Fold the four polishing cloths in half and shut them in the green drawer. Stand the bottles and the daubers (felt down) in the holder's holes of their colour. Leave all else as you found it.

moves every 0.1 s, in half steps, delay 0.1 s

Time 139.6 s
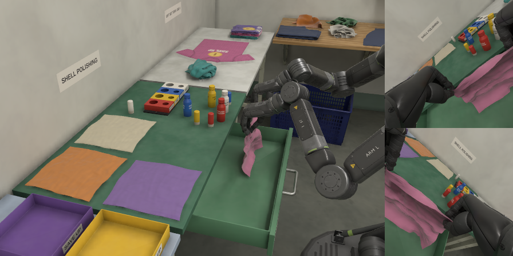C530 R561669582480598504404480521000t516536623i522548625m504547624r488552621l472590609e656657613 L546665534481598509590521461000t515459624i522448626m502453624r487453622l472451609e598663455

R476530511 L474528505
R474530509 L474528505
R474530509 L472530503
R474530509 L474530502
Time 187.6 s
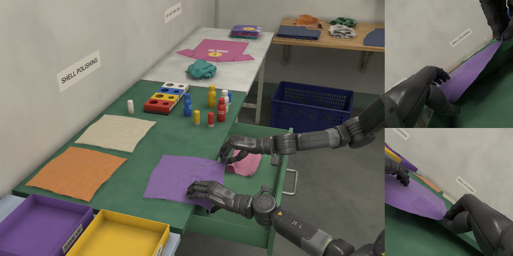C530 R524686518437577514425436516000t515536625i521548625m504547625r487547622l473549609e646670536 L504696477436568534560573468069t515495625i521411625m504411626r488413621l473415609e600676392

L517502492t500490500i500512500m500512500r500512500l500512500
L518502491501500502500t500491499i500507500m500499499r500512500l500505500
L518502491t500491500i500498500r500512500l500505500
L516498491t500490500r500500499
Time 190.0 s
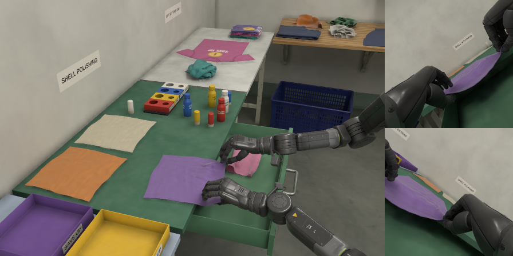C530 R524686518437577514425436516000t515536625i521548625m504547625r487547622l473549609e646670536 L512689472434567535559574469017t515468625i521437625m504435626r487436621l472435609e603677383

L503494498t500495500i500505500m500506500r500505500l501506500
Lt500495500i500506500m500505500r500505500l500506500
L502494496t500495500i500506500m500506500r500505500l500506500
L502494496t500495500i500506500m500506500r500505500l500506500
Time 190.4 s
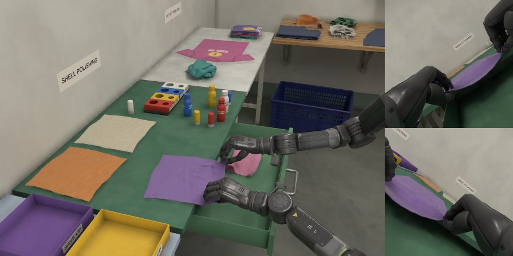C530 R524686518437577514425436516000t515536625i521548625m504547625r487547622l473549609e646670536 L512688472434567535559574469005t515463625i521444626m504442626r487442622l472443609e603677383

L502494496t500494500i500506500m500506500r500505500l500506500
L503494498t500494499i500506499m500506499r500505500l500506500
Lt500493499i500507498m500506499r500505500
L502496499m500506500r500505500
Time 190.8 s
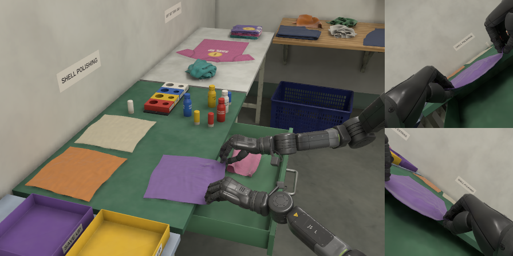C530 R524686518437577514425436516000t515536625i521548625m504547625r487547622l473549609e646670536 L513687471434567535559574469000t514460625i521447626m504448626r487448622l472450610e603677382

Lt501495498i500505498m500501499r500505500
Lt501489496i499508497m500502498
Lt502484494i499510496m500504497
Lt502482494i498511496
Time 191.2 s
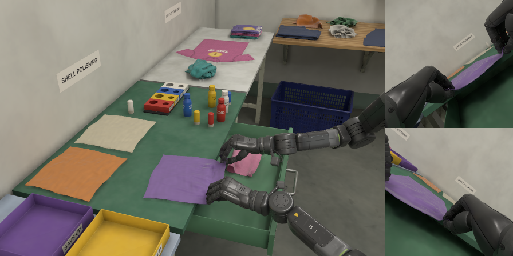C530 R524686518437577514425436516000t515536625i521548625m504547625r487547622l473549609e646670536 L513687471434567535559574469000t514459625i522448626m503449625r487453622l472451610e603677382

hold
Lm501504498
L500498497
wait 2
L502500499
hold
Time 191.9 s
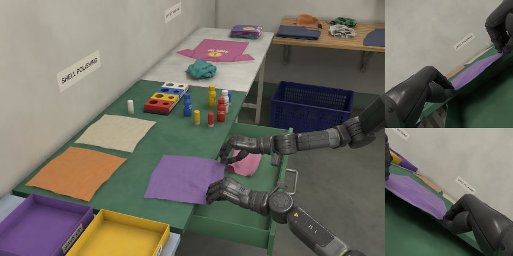C530 R524686518437577514425436516000t515536625i521548625m504547625r487547622l473549609e646670536 L513687471434567535559574469000t514459625i520448626m504449626r487453622l472451610e603677382

hold
L502496499
R500490500499500498500 L499490498499500498500
R500482500499500496500 L497482500498500494500
R501470502498500494500 L496470501497498492500
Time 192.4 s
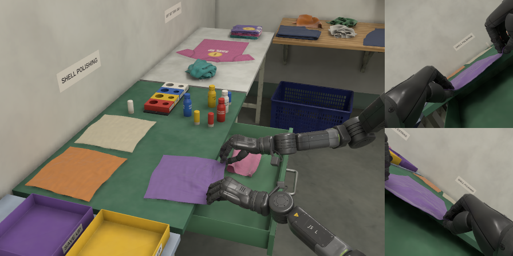C530 R524685518438577513425436516000t515536625i521548625m504547625r487547622l473549609e646669537 L513687471435567534560574468000t514459625i520448626m504449626r487453622l472451610e602676381

R501466502500500493500 L497462502494498489500
R502458503498500491500 L497456502493498488500
R501454502498500491500 L495452504492498486500
R501452502497500490500 L494450502492498486500
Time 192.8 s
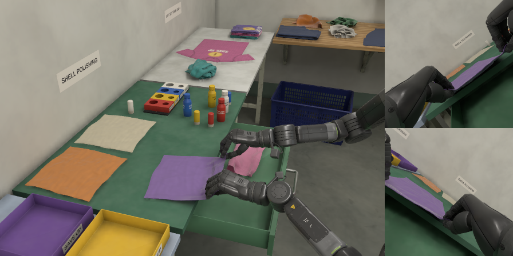C530 R524678519442580513421440517000t515536625i521548625m504547625r487547622l473549609e643665541 L512680472440573531565568467000t514459625i520448626m504449626r487453622l472451610e594672380

R501454502497500490500 L494452502492498486500
R502452503497500490500 L496452501494498485500
R502452503498500491500t501514495 L498452504495498486500e456474511
R504452505498500491500 L500450503493498488500
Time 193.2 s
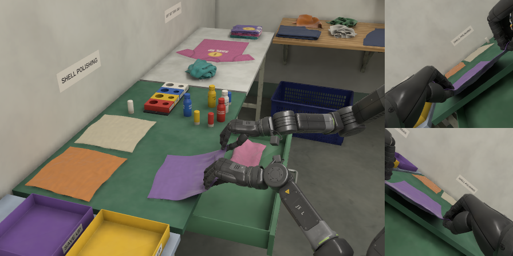C530 R525670519447584511418446518000t515536625i521548625m504547625r487547622l473549609e638661545 L511671472447580527572560465000t514459625i520448626m504449626r487453622l472451610e585668381

R505454504498500491500e476472521 L501452502493498488500
R505452504497500490500 L502450503493498488500
R505452504499500488500 L502450503494498489500
R505452504499500488500 L502450503494500489500
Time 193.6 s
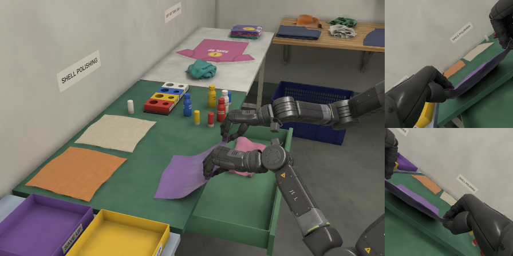C530 R525661520453588510414452518000t515536625i521548625m504547625r487547622l473549609e634656549 L511662473453586522577552463000t514459625i520448626m504449626r487453622l472451610e578663385

R507452502498500491500 L504452502494500489500
R507452502498500491500 L504452502494498489500
R507454502498500491500 L504452502494498489500
R508454501498500491500 L504452502495498486500
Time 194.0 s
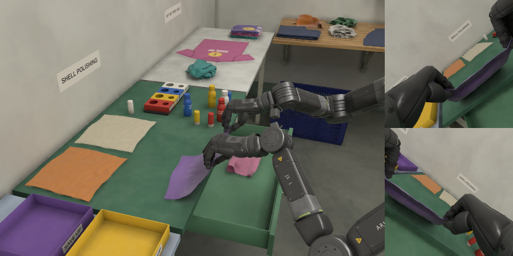C530 R526653521459591509411458519000t515536625i521548625m504547625r487547622l473549609e629651550 L512654473459589519581545462000t514459625i520448626m504449626r487453622l472451610e573659390

R511456502497500490500 L507454502493500488500
R514456502499500488500 L511454502494498489500
R517454502499500488500 L514456499494498489500e474468522
R520456500499500488500 L517456500496498488500e470460513
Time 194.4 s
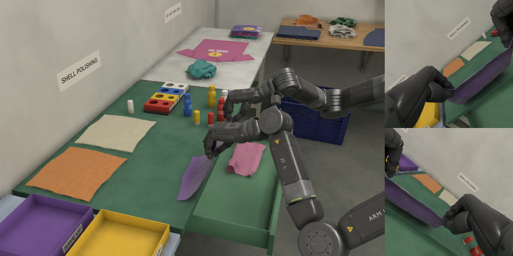C530 R529645521465593507409464519000t515536624i521548625m504547625r487547622l473549609e625646552 L513645474467593515585537461000t514459625i521447626m504449626r487453622l472451610e568653395

R523460500497500490500 L520458500494498489500e465454506
R523464500497500490500 L522460499496498491500e470460510
R524466499497500490500 L526464498494498489500e472462509
R528472497499500488500 L528470497496500491500e475462504
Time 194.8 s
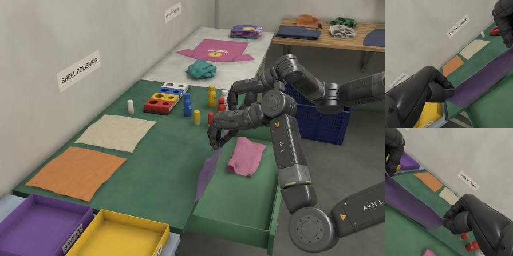C530 R533638521472596506406471520000t515536624i521548625m504547625r487547622l473549609e622642553 L517638474473596512587529461000t514459625i521447626m504449626r487453622l472451610e562646397

R529480496498500491500 L529478496496500491500e481470502
R534492495500500493500 L532490493497500492500
R537502492499500496500 L537502492498500494500
R538510491499500496500 L538510491499500496500
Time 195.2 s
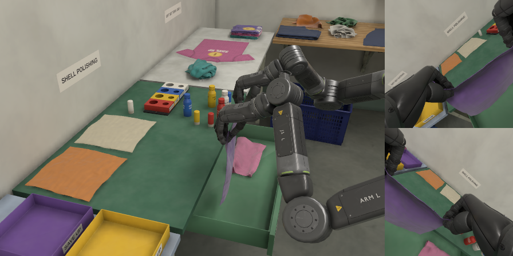C530 R539635521477597505405477520000t515536624i521548625m504547625r487547622l473549609e622641554 L523635473479597509589523461000t514459625i521447626m504449626r487453622l472451610e560642397

R538516491499500496500 L537516490
R536520491 L534520489499500498500
R533524490500500497500 L534526489
R530528490 L532528489499500498500
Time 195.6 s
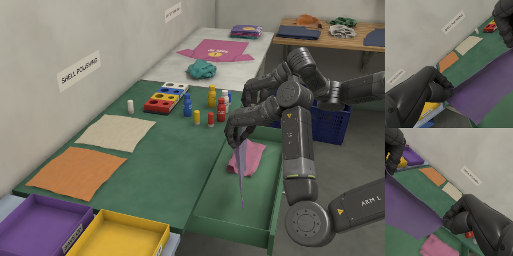C530 R546639519479598504405479521000t515536624i521548625m504547625r487547622l473549609e627644555 L530639472480598509589521461000t514459625i521447626m504449626r487453622l472451610e562646396

R528530491 L530530490
R526528491 L526528491
R522526493 L521526492
R518520494 L517520492
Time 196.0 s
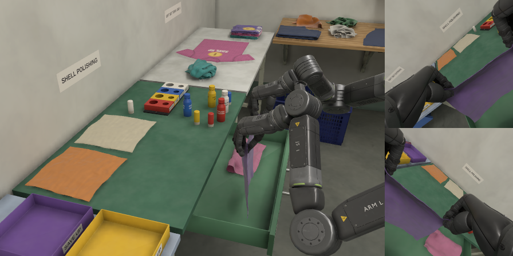C530 R551644518480598504404479521000t515536624i521548625m504547625r487547622l473549609e632647556 L536644470481598508590521461000t514459625i521447626m504449626r487453622l472451610e565650393

R512512496 L514514495
R508506497 L508506497
hold
hold
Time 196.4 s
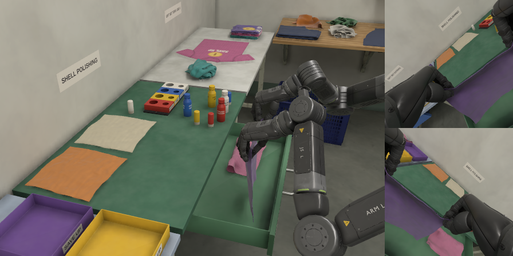C530 R553647517480598504404479521000t515536624i521548625m504547625r487547622l473549609e634648556 L538647470481598508590521461000t514459625i521447626m504449626r487453622l472451610e567652393

hold
hold
hold
hold
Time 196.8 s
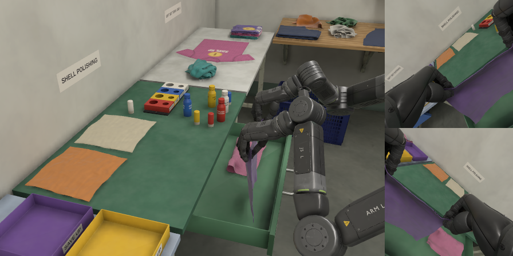C530 R553647517480598504404479521000t515536624i521548625m504547625r487547622l473549609e634648556 L538647470481598508590521461000t514459625i521447626m504449626r487453622l472451610e567652393

hold
hold
hold
hold
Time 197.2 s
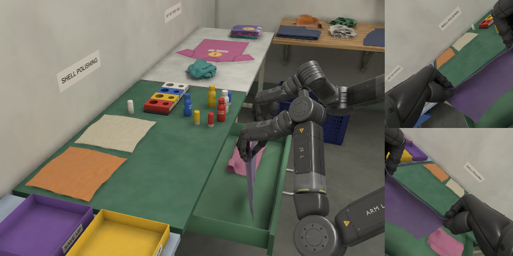C530 R553647517480598504404479521000t515536624i521548625m504547625r487547622l473549609e634648556 L538647470481598508590521461000t514459625i521447626m504449626r487453622l472451610e567652393

R500502500 L500504497
R497508500 L496512498
R493516500 L494520499
R488522501e510502503 L490524500
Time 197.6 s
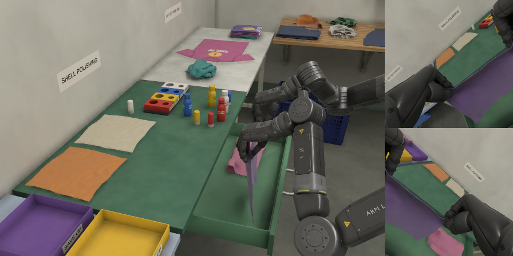C530 R552649517480598504404479521000t515536624i521548625m504547625r487547622l473549609e634649556 L537649470481598508590521461000t514459625i521447626m504449626r487453622l472451610e567653392

R485526504 L490530500
R485526506 L488532501
R484526505 L487532502
R481524504 L484530502
